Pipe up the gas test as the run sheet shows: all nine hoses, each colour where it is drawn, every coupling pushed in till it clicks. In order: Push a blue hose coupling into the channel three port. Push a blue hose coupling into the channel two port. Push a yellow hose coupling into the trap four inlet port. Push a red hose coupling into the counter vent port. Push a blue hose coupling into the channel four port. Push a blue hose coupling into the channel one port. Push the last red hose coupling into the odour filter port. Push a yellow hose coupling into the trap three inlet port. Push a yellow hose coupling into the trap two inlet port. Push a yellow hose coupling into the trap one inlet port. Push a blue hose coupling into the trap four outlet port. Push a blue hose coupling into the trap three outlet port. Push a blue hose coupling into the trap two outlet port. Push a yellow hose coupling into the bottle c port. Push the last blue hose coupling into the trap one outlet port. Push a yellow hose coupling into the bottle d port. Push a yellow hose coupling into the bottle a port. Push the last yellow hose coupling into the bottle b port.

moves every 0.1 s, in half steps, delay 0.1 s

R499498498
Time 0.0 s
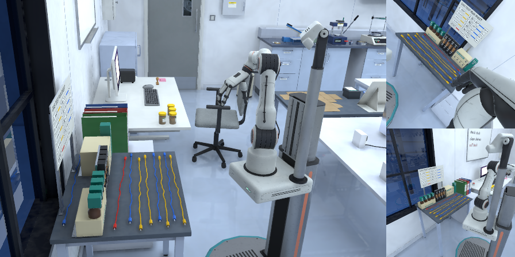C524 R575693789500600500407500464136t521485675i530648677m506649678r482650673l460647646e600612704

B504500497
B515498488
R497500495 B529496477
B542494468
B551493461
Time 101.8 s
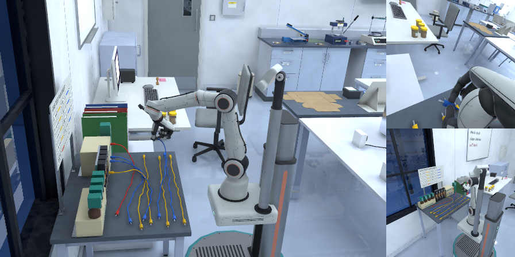C524 R462749768476597510568510573000t525553654i528579656m509564589r486561579l469559572e552659698

R459508488496464505500
R449518488496464505500
R441524486495464503500
R434532486495464503500
R430536484493464504500
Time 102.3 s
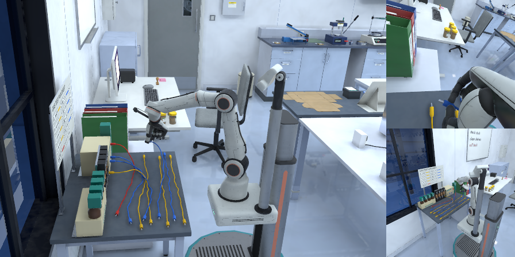C524 R448753763474596495536515592000t525553654i528579656m509564589r486561579l469559572e550659698

R428540485493464504500
R425540484495462503500
R425538484495464503500
R424536485493466504500
R424528485495474503500
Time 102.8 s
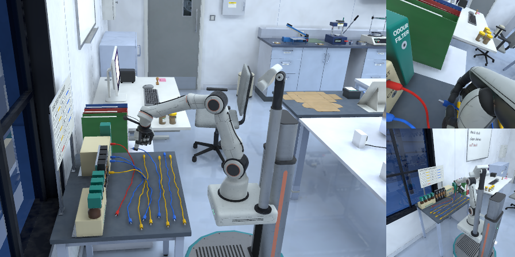C524 R428764759478596481503520598000t525553654i528579656m509564589r486561579l469559572e538663702

R429518489498484504500
R439508490499492506500i503479487
R455502493
R476498496499500503500
hold
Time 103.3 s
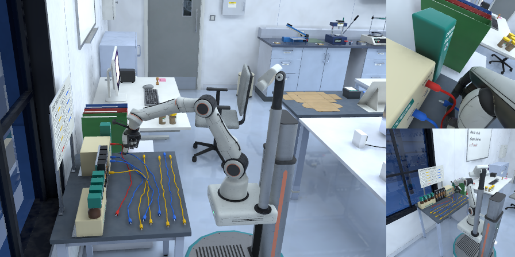C524 R411769755480595475488523597000t524553654i526579656m509564589r486561579l469559572e526670706

hold
hold
R487496499501504497500
R475496497499506496500
R471496495501506497500
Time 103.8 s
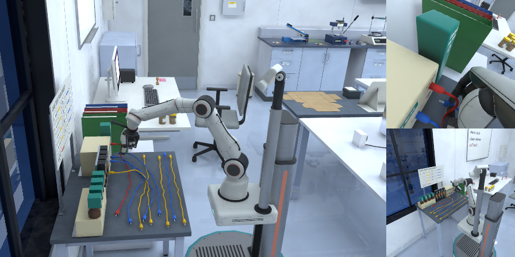C524 R409769755480595476489523597000t524553654i526579656m509564589r486561579l469559572e524671706

R476496496501504497500
R481496496
R484498498
R486496497
R489496498
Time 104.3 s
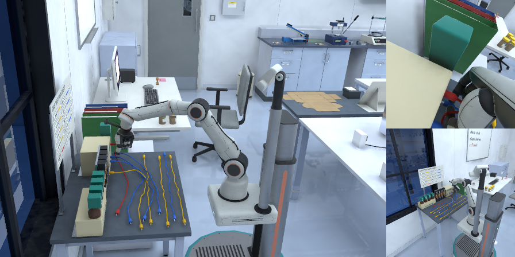C524 R402768755481595476493523597000t524553654i526579656m509564589r486561579l469559572e518675707

R492496498
hold
hold
hold
R493496497501502502500
R488496496500506500500
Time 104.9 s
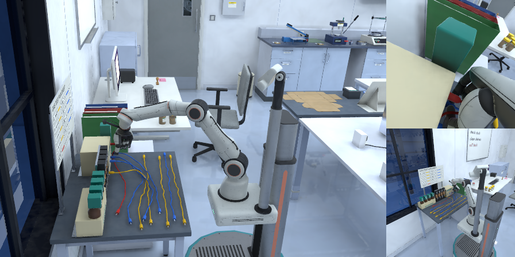C524 R401768755481595476493523597000t523553654i526579656m509564589r486561579l469559572e516676707

R482496495500508500500
R482496495500510500500
R480496494501510502500
R477496494
R478496495502502499500t507523488
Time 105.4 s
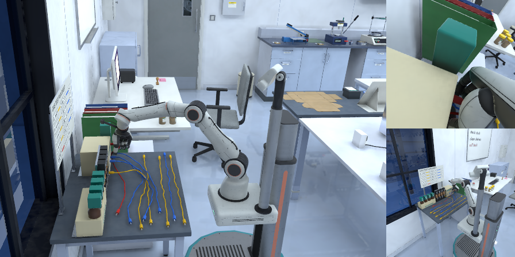C524 R398769754479595478500523597000t521553654i526579656m509564589r486561579l469559572e514679707

R478494495
R478494495
hold
hold
hold
R488496496t509520490i504480488m500499502r499500501l500500501
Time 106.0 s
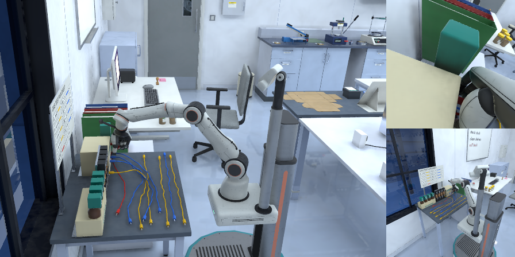C524 R397769754478595478502523597000t518554653i526580657m509564589r486561579l469559572e512680707

R493496497t508509496i502490494m500497505r500497504l500500504
R497496499t506498500i500502499m500499511r500499507l501497509
R500496500t506494501i499506500m500499515r500498507l501497509
R504498499t505493501i499506500m500499513l501498506
R506496498t504494501m500498509r500500503l501499504
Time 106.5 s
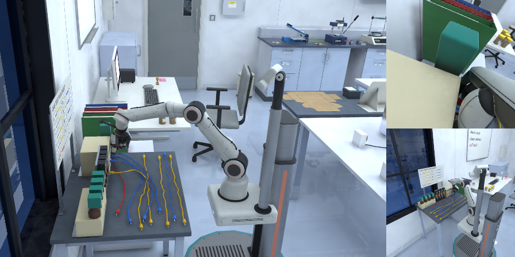C524 R397768754478595478501523597000t522551654i526582656m509563598r486559587l469556580e513679707

R507492500t503496501m500501507r500500503
R514484503m500501508r500500503
R530466506500506500500t502499500i500499500r500500503
R549452509502512499500r500499502
R570446509504522499500t500501500r500499502
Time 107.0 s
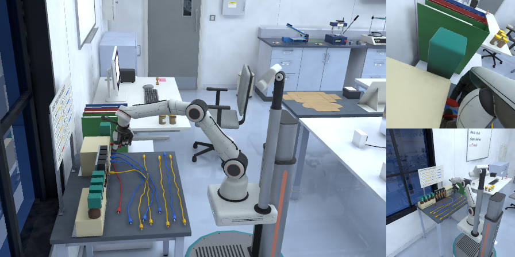C524 R402762756478595479504522597008t526545655i525586657m509562610r486558592l470555584e516676706

R589450509504530499500m499499499
R598450508504534499500t499502499m500499497
R598452508506536498500t499503499m500499497
R595456507505536497500t499502499m500500497
R595460507504536495500t499501500
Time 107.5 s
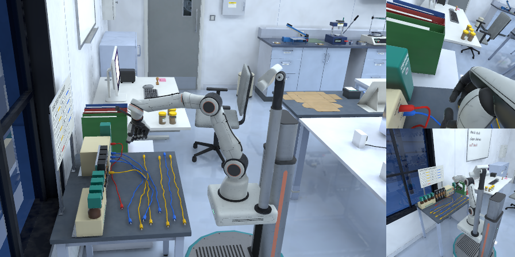C524 R423750758473596489529519594006t525546655i525585657m509561608r486557594l470555584e533665702

R591466508506536494500
R583474506506536494500
R577484505503536493500
R572494504503536493500
R565504505505536492500
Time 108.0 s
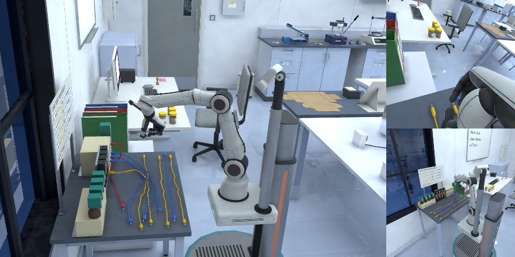C524 R446742761473596503559514580005t525547655i525585657m509562606r486557594l470555584e546660698

R558514505505536492500
R552524502505536492500
R544532502503536493500
R537542502503538493500
R534550502503538493500
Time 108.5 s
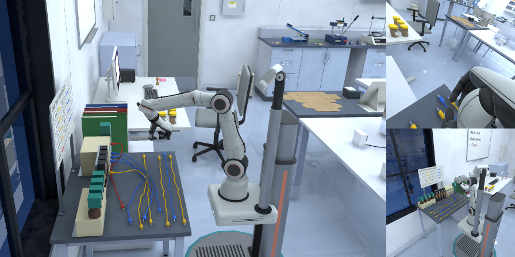C524 R463747762480597516584508553005t525547655i525585657m509562606r486557594l470555584e546660698

R531556499503536493500
R529556500503536493500
R524554501503534493500
R524550501501532494500
R520540501499524496500
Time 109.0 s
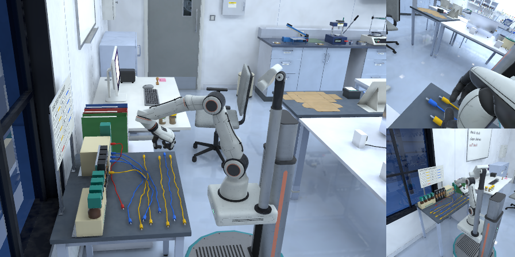C524 R471762763492597523597502523005t525547655i525585657m509562606r486557594l470555584e537664702

R514526500499516496500
R507512500499508498500
hold
hold
R502498499500500500500
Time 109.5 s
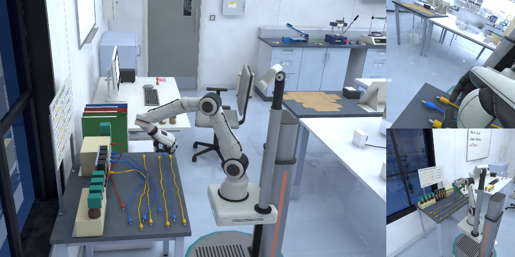C524 R474767763497597524599500512005t525547655i525585657m509562606r486557594l470555584e532666705

R501500502
R499508513
R497518528
R493526540
R492530546
R494532535
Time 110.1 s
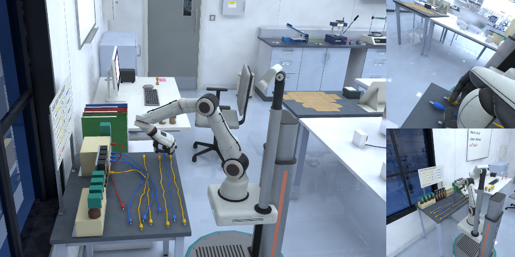C524 R472772770497597523599500512005t525547655i525585657m509562606r486557594l470555584e529668707

R498530518
R500526507
R501520502
R502510499
hold
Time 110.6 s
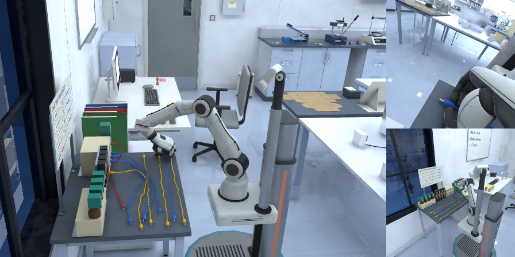C524 R471779774497597524599500512005t525547655i525585656m509562606r486557594l470555584e525671711

hold
Ri500501501
hold
hold
Ri499502500
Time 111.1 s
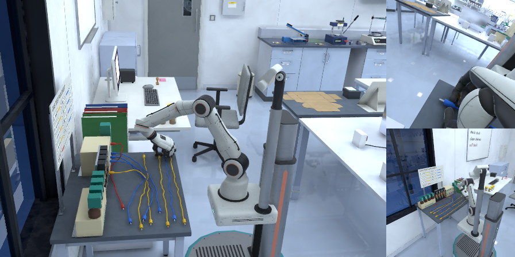C524 R471779774497597524599500512005t525548655i526585657m509562606r486557594l470555584e525671711

hold
hold
Rt499500500i499501501
hold
Rt500505500i500496501
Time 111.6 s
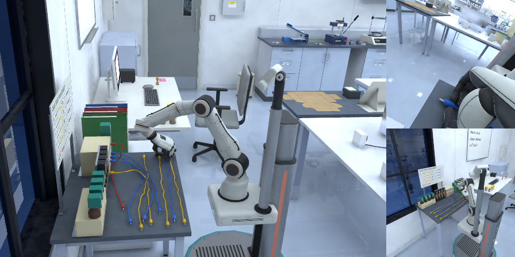C524 R471779774497597524599500512005t524548655i525586656m509562606r486557594l470555584e525671711

hold
Rt500504500i501495500
Rt500498500i500499500
Rt501506496i502492495m500500498r500500498l500500498
Rt502515492i503484491m500499495r500500496l501500496
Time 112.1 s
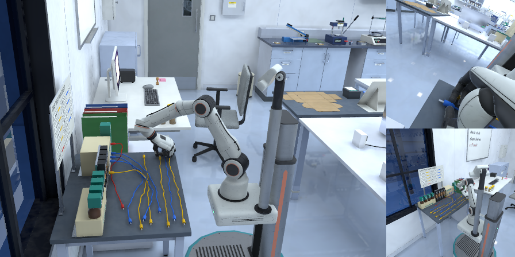C524 R472779774497597524599500512000t525551655i526582657m509561606r486557594l470555584e525671711

Rt502518491i503483490r500500496
Rt502513494i502488494m500500495r500500496l501501496
R501488497t502513494m500500495r500500496l501501496
R498470497500498500500t501509496i502491496m500500495r500501496
R483454492502492499500i501492496m500500496r500501496l500501497
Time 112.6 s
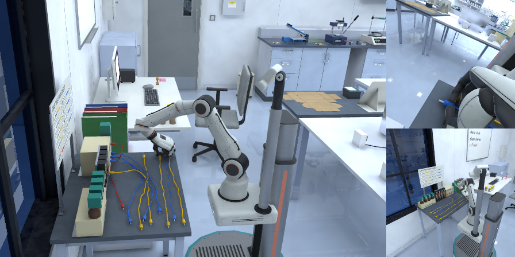C524 R471778774497597524599500512000t525553653i527580656m509561597r486557587l470556578e525671711

R455452482501480497500t501510496i501490496m500500496r500501496l500501497
R434456471501472497500t502512495i502488494m500500496r499501496l500501497
R427460464502466496500t502514493i503486492m500501497r499501497l500501497
R426460463502464496500t502517492i503484491m500502498r499502498l500501498
R427462461502464499500t503519490i504482489m500502498r500502498l500501499
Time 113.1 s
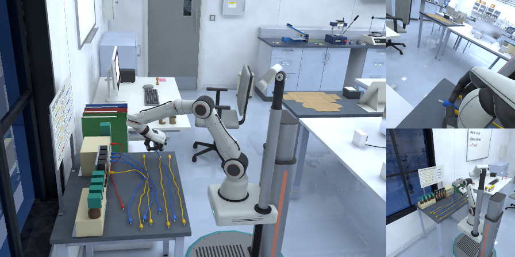C524 R456766767494597523594497535000t525553654i526580656m509562591r486558581l469558573e524671706

R434464462502464499500t503521489i504480488m500502498r500502499
R439464461502464499500r500502499
R443462461503464498500t503522488i504479487
R449462459504464499500
R457464456503464501500
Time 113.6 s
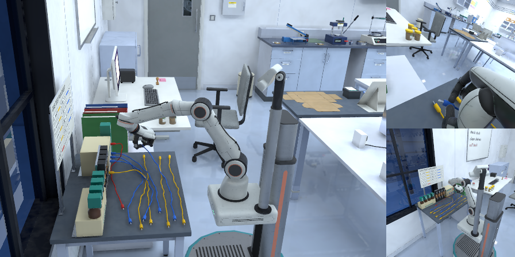C524 R440757758490597522579494561000t525554654i527580656m509564589r486561580l469559572e521672700

R466464455502464499500
R474466453502462499500
R483474452503464501500
R488486453503464501500
R491500453503464501500
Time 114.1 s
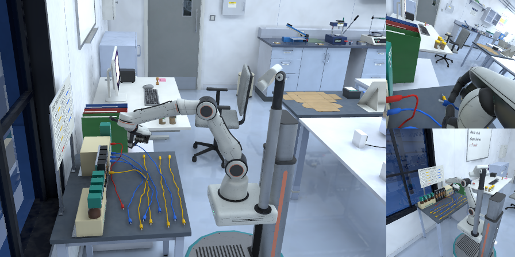C524 R430748744484597520550490586000t525554654i528580656m509564589r486561580l469559572e527667694

R491516456503466501500
R492528458503464501500
R492538458503464501500
R494544458503464501500
R493548459503464501500
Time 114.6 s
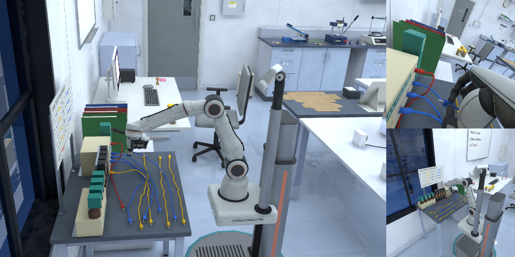C524 R426754733479596517522487597000t525554654i528580656m509564589r486561580l469559572e535663690

R492548462503466501500
R482544462501468502500
R464536466501474502500
R454524477500482500500
R454510487t503520489i502480488
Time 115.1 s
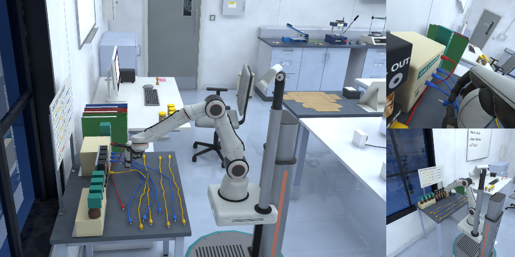C524 R419767721475596513490484598000t525554654i528580656m509564589r486561580l469559572e536663688

R470500494
R487498499499500503500t504522488i503479487
hold
Rt503518491i503482490m500500499r499501499l500501499
Rt503514493i503486493m500501498r499501497l500501498
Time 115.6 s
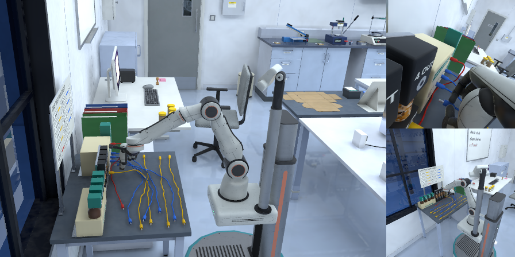C524 R414768720474596512488484598000t525554654i526580656m509564589r486561580l469559572e531666687

Rt502509496i501490496
Ri500490495r500500499l501500500
R500498500m500499501r500500501
R491500501499504498500
R483500499501508497500
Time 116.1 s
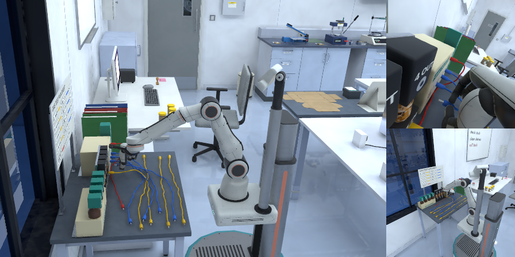C524 R413768720474596512489485598000t525553654i526580657m509564588r485562578l468560571e531666687

R477502498501508497500
R478500495499508498500m500500501l501499501
R482500498500504500500t502512494i503488494
R486498500t502515492i503486492
R486498500t502514493
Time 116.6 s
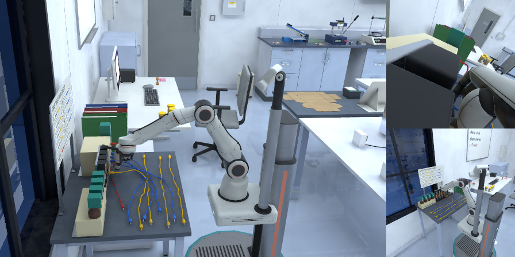C524 R408769719477596514494485599000t525553654i527580657m509564589r485562579l469559572e524670686

R486498500t502510495i501490495m500500499
hold
Rt502512494i502488494
Rt502515493i502486492m500500501
Rt503517492i503484491
R497498499t504520489i504481488
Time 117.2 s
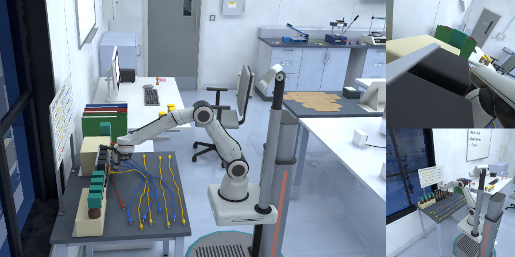C524 R405769719476596514494485599000t525553654i526580657m509564589r485562579l469559572e522671686

R493496500t504522488i504479487
R489496498
R484496498500504500500
R483498496500510500500
R481498496500510500500
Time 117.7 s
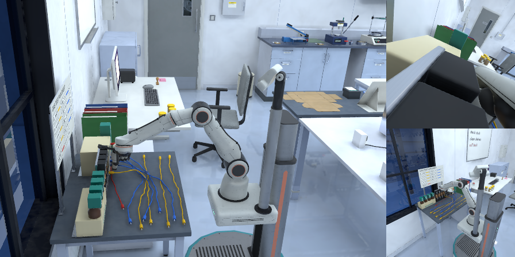C524 R404769719477596514497485599000t523554654i526580657m509564589r485562579l469559572e520672686

R479498497
R480498499500502500500
R479498497
hold
Rt507521488i505478486
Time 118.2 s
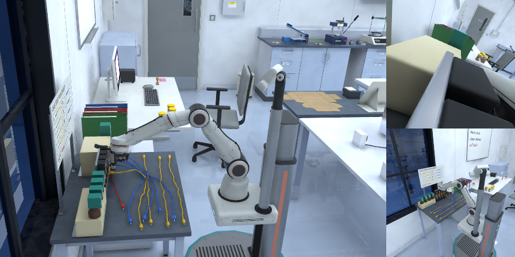C524 R402769719477596515501485599000t520555654i526580657m509564589r485562579l469559572e516675685

R484498498
hold
Rt506516492i503483490
R492498498t502505498i501494497
R497498499t501499500i500501500l500500501
R503500501t501498500l500500501
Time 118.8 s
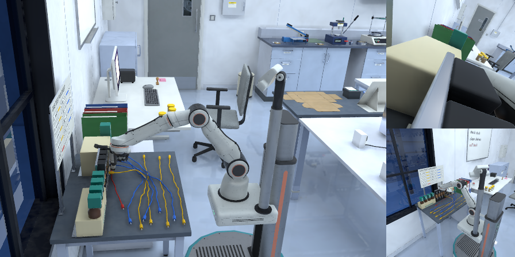C524 R401768719477596515501485599000t518555653i526581657m509564589r485562579l469559572e516675685

R507500500t501498500i500501500l501500500
R508498502t501497500i500502500l501500500
R510494501t501495500i499504499m500499503r500499502l501499501
R513480498t503496501i500504499m500499508l500500504
R520468494500498500500t503498501i500502500m500498510r500497508l501498505
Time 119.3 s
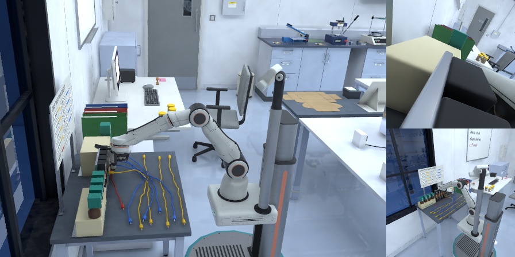C524 R402768719477596515501485599002t520550653i525584657m509564590r486561580l469559573e518674685

R532468487494490499500t503499501m500499510r500498505l501497508
R544474476490480499500i500499500m500500507r500498508l501499505
R551484472484474498500m500500503r500499507l500501504
R551496469482470498500t501500500m500500503r500499506l501500502
R551502469482468498500
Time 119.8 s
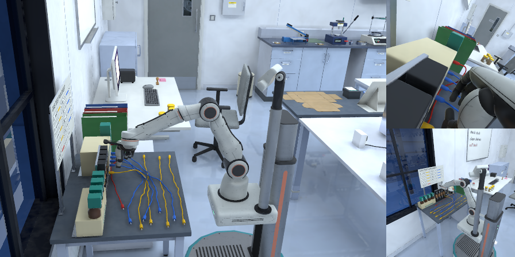C524 R410762714476597508490490599005t524548655i525586657m509562603r486558589l469557581e532665687

R550500467482468495500l501499501
R550498467481468493500l500499501
R550500467481466493500l500499502
R549500468484466494500
R545500466486468493500
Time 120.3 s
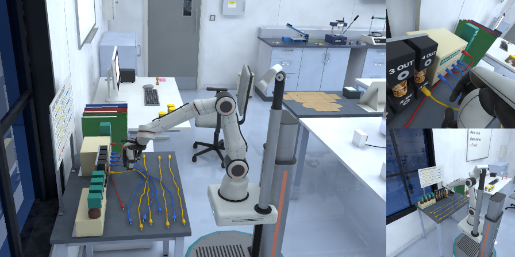C524 R423762704481597485461506592005t524548655i525586657m509562605r486557594l469556584e550659690

R539502465487466492500l501500500
R536502464490464492500
R533502462491464494500
R528500458492464495500
R520502458495464496500
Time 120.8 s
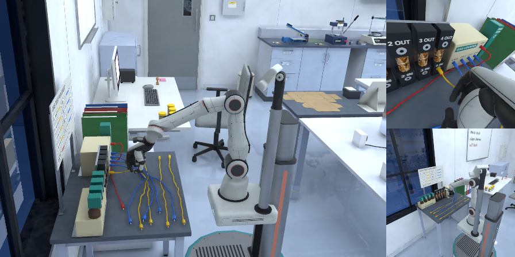C524 R436763692496596471432519571005t524548655i525586657m509562605r486557594l470555585e560657691

R515502457497464499500
R508502454499462503500
R504502455501464504500
R497502454502464506500
R491502453502464511500
